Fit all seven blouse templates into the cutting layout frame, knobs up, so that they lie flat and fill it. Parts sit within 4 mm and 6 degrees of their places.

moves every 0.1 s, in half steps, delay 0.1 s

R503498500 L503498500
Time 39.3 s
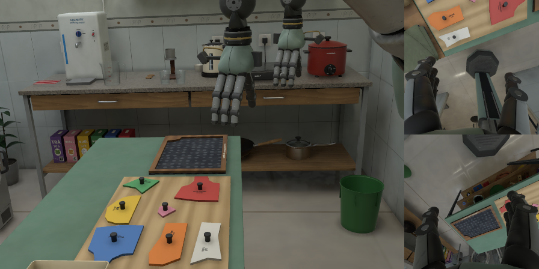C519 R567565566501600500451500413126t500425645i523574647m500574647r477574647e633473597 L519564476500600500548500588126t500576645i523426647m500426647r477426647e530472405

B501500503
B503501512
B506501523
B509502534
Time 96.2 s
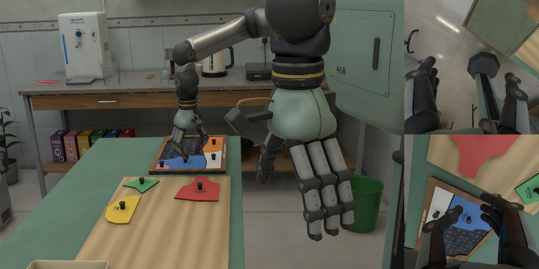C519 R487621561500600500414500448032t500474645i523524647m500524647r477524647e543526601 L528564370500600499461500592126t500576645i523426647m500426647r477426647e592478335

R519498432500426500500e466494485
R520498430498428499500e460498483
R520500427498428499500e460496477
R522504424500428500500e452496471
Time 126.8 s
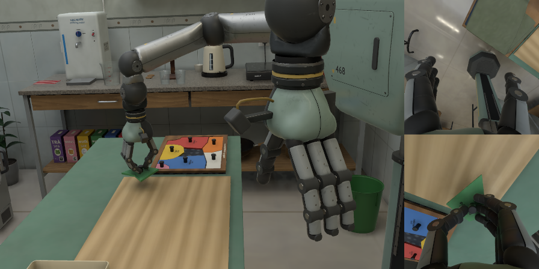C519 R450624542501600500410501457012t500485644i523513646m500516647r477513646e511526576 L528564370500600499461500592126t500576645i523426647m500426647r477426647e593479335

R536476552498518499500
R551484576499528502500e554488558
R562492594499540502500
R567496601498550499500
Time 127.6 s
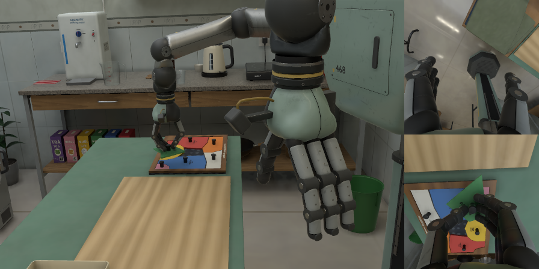C519 R470619576500600498400500510012t500485644i523513646m500516647r477513646e537525598 L528564370500600499461500592126t500576645i523426647m500426647r477426647e592478335

R567506603500552500500
R558520589500544500500
R547538571500532500500
R530544543500520500500
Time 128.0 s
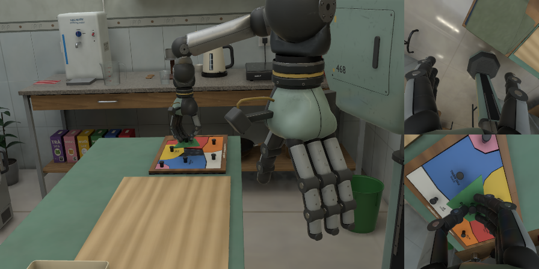C519 R485623601499600498413500550012t500485644i523513646m500515647r477513646e554525605 L529564370499600499461500592126t500576645i523426647m500426647r477426647e592478335

R514538518
R503524502
hold
hold
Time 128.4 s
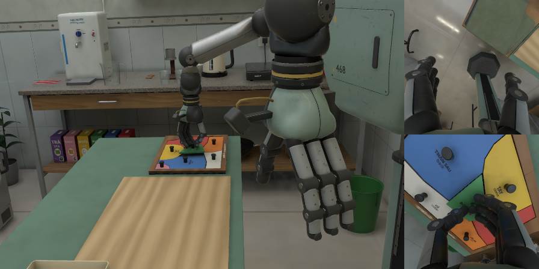C519 R487631605500600498416501555012t500485644i523513646m500515647r477513646e554526605 L528564370500600499461500592126t500576645i523426647m500426647r477426647e592478335

hold
hold
hold
hold
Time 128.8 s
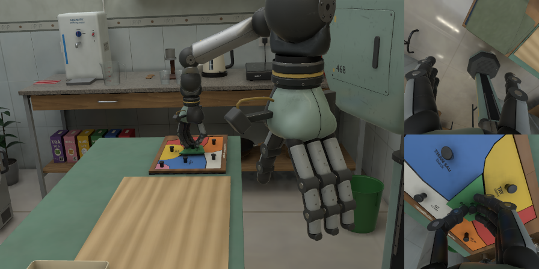C519 R487631605500600498416501555012t500485644i523513646m500515647r477513646e554526605 L528564370500600499461500592126t500576645i523426647m500426647r477426647e592478335

hold
hold
R502496497
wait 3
R500498503
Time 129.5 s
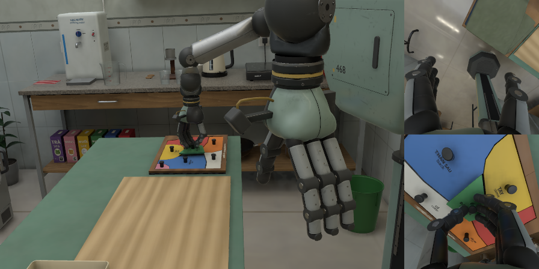C519 R487630605500600498416501555012t500485644i523513646m500515647r477513646e554526605 L528564370500600499461500592126t500576645i523426647m500426647r477426647e592478335

R498498506
R500502503
R501504498
R503506500
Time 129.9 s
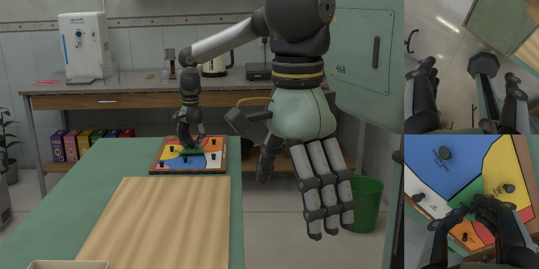C519 R487631605500600498416501555012t500485644i523513646m500515647r477513646e554526605 L528564370500600499461500592126t500576645i523426647m500426647r477426647e592478335

R503508500
R503508500
R501504498
R501502498
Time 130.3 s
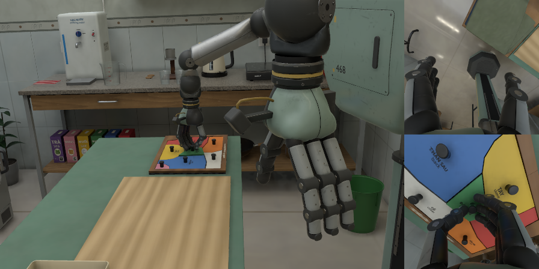C519 R487633606500600498416501555012t500485644i523513646m500515647r477513646e553526605 L528564370500600499461500592126t500576645i523426647m500426647r477426647e592478335

hold
R504500498
hold
hold
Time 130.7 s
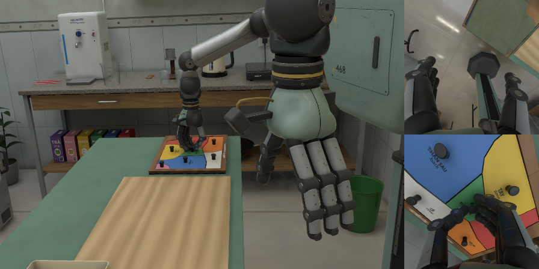C519 R487634605500600498416501555012t500485644i523513646m500515647r477513646e552526604 L528564370500600499461500592126t500576645i523426647m500426647r477426647e592478335

hold
Rt500501500m500497499
Rt500501500m500499500
Rt500499500i500501500m500501500r500501500
hold
Rt500499500i500502500m500501500r500502500
Rt500498500i500502500m500501500r500502500
Rt500495500i500505500m500505500r500505500
Rm500504500
Rt500496500i500505501r500505501
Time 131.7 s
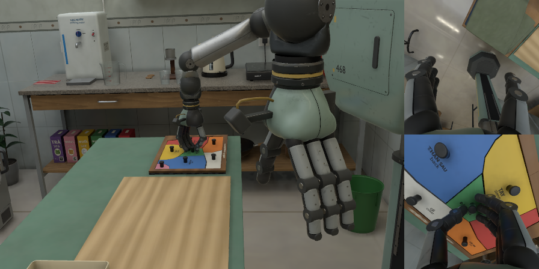C519 R487634605500600498416501555020t500482644i523516646m500519647r477516646e552526604 L528564370500600499461500592126t500576645i523426647m500426647r477426647e592478335

Rt500497501
Ri500503501r500503501
Rt500498500
hold
Rt500499500
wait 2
R501486498t500497500i500504500m500503500r500504500
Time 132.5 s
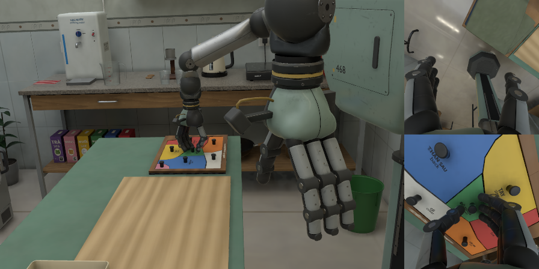C519 R487634605500600498416501555026t500477645i523521647m500521647r477521647e552526604 L528564370500600499461500592126t500576645i523426647m500426647r477426647e592478335

R501470498t500497500
R507446498t500497500e521498506
R517428498e534498508
R545420494e559498512
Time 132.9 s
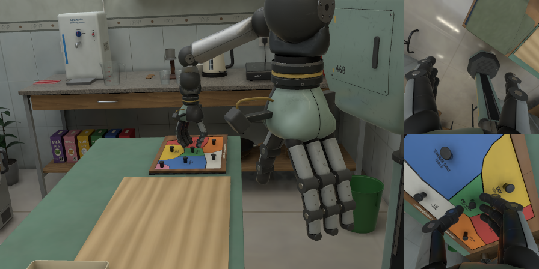C519 R487628605499600498416501555031t500475645i523524647m500524647r477524647e555526605 L528564370500600499461500592126t500576645i523426647m500426647r477426647e592479335

R576424489e582486514 Le497498500
R598438489e599468512
R610454490498500499500e602450504
R600468490e588442496
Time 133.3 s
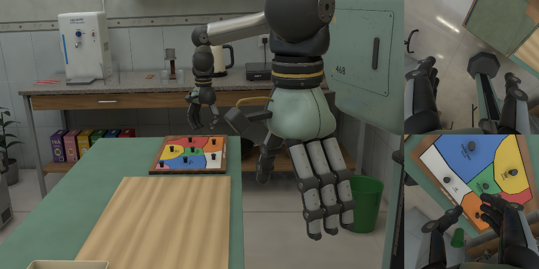C519 R502612604499600499416500555032t500474645i523524647m500524647r477525647e573522608 L528564370500600499461500592126t500576645i523426647m500426647r477426647e592479335

R583476490e572444491
R559484492e546452489
R536492495e524460491
R518496499
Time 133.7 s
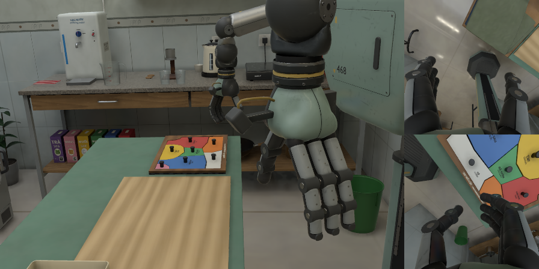C519 R520607603499600498416500555032t500474645i523524647m500524647r477525647e589510607 L529564370499600499461500592126t500576645i523426647m500426647r477426647e592479335

hold
R503498500
hold
hold
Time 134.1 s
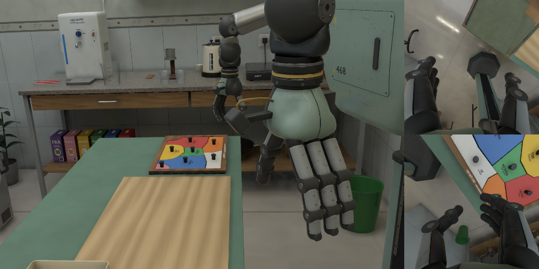C519 R522606603500600498416501555032t500474645i523524647m500524647r477525647e591508606 L528564370500600499461500592126t500576645i523426647m500426647r477426647e592479335

hold
hold
R503500500
hold
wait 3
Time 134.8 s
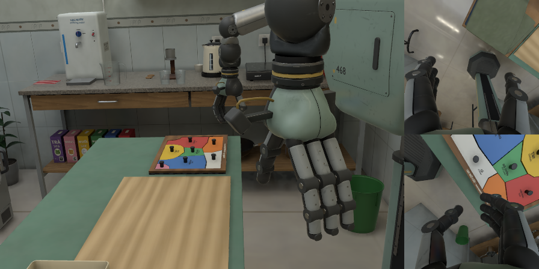C519 R522607603500600498416501555032t500474645i523524647m500524647r477525647e591508606 L528564370500600499461500592126t500576645i523426647m500426647r477426647e592479335

hold
hold
hold
hold
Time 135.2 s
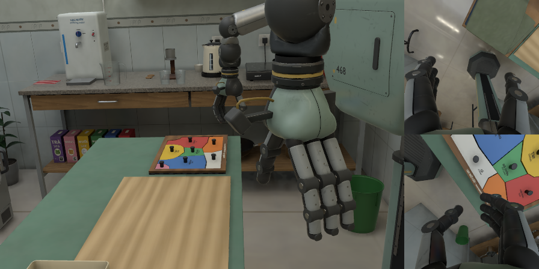C519 R522607603500600498416501555032t500474645i523524647m500524647r477525647e591508606 L528564370500600499461500592126t500576645i523426647m500426647r477426647e592479335

hold
hold
hold
hold
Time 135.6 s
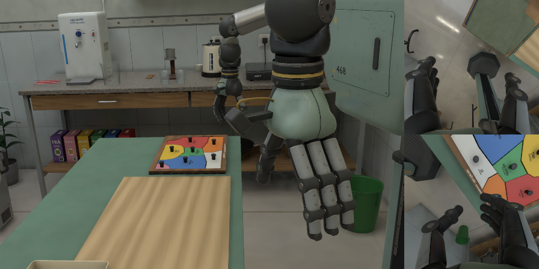C519 R522607603500600498416501555032t500474645i523524647m500524647r477525647e591508606 L528564370500600499461500592126t500576645i523426647m500426647r477426647e592479335

done
